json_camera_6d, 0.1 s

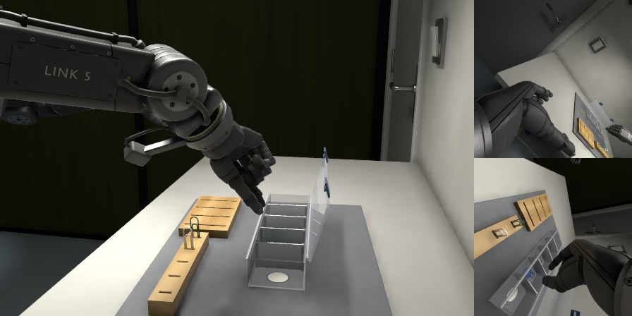R 26 57 616, 53 85 7, 18 -19 97, 5, tips 13 26 105, 13 52 105, 6 36 62, -8 34 55, -18 33 50. L -161 -103 1101, 27 32 -91, -87 -32 -37, 81, tips 13 10 103, 18 -89 104, 3 -89 105, -11 -90 102, -24 -88 86. Base. Camera 302, -1 -97 -25
{"right": {"position": [0.026, 0.057, 0.616], "rotation": [-0.829, 0.501, 0.249, 0.176, -0.188, 0.966], "gripper": 0.005, "thumb": [0.013, 0.026, 0.105], "index": [0.013, 0.052, 0.105], "middle": [0.006, 0.036, 0.062], "ring": [-0.008, 0.034, 0.055], "little": [-0.018, 0.033, 0.050]}, "left": {"position": [-0.161, -0.103, 1.101], "rotation": [0.406, -0.893, -0.194, -0.874, -0.317, -0.369], "gripper": 0.081, "thumb": [0.013, 0.010, 0.103], "index": [0.018, -0.089, 0.104], "middle": [0.003, -0.089, 0.105], "ring": [-0.011, -0.090, 0.102], "little": [-0.024, -0.088, 0.086]}, "base": [0.000, 0.000, 0.000]}

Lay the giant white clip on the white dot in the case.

{"right": {"position": [-0.021, 0.055, 0.620], "rotation": [-0.712, 0.647, 0.272, 0.168, -0.220, 0.961], "gripper": 0.006, "thumb": [0.013, 0.026, 0.105], "index": [0.013, 0.052, 0.105], "middle": [0.006, 0.036, 0.062], "ring": [-0.008, 0.034, 0.056], "little": [-0.018, 0.033, 0.050]}, "left": {"position": [-0.161, -0.103, 1.101], "rotation": [0.406, -0.893, -0.194, -0.874, -0.317, -0.369], "gripper": 0.081, "thumb": [0.013, 0.010, 0.103], "index": [0.018, -0.089, 0.104], "middle": [0.003, -0.089, 0.105], "ring": [-0.011, -0.090, 0.102], "little": [-0.024, -0.088, 0.086]}, "base": [0.000, 0.000, 0.000]}
